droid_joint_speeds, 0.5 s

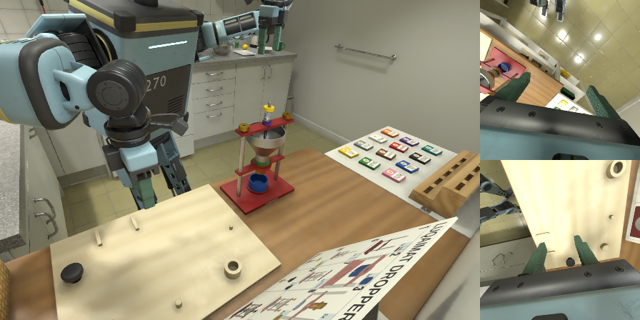R joints 129 74 -114 111 -83 88 -29, 404 -405 155, 0 1 -100, 91 -42 0, 54. L joints 121 40 -71 105 113 -115 73, 390 190 349, 0 0 -100, 0 100 0, 110. Torso joints 494. Base. Camera 730 -638 488, -37 74 -56, 87 49 6

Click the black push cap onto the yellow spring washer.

[-0.17, 0.48, -0.03, -0.10, -0.25, -0.08, -0.53, 0.51, 0.00, 0.00, 0.00, 0.00, 0.00, 0.00, 0.00, 0.00, 0.000, 0.000, 0.000, 0.000]
